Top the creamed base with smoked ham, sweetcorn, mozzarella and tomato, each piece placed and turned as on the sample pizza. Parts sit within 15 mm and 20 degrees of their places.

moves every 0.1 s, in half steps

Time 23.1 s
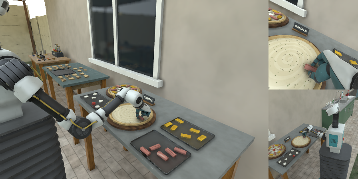C521 R513632479484597520578500562007t515530624i516561626m506544569r490541561l479540556e438604409

hold
hold
hold
Rt501502500i500498499
Rt500499500i500499500
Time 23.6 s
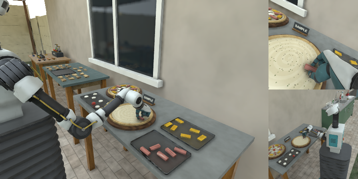C521 R513632479484597520578500562008t515530624i516561626m506544569r490541561l479540556e438604409

Rt500498500i500502500
R498492500t500496500i500504500
R499474498t500494500i500509500m500500501r500500501l500500501
R502454492i499507500m500500502r500500502l500500502
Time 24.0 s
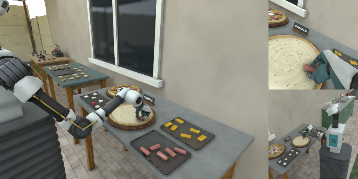C521 R513631479484597520578500562014t515526624i516566626m506544569r490541562l478540556e438604409

R520446468495494495500t500499500m500500502
R541452440490490491500m500500502r500500502l500500502
R557466415487488487500m500500502r500500502
R563480404485488486500m500500502r500500502
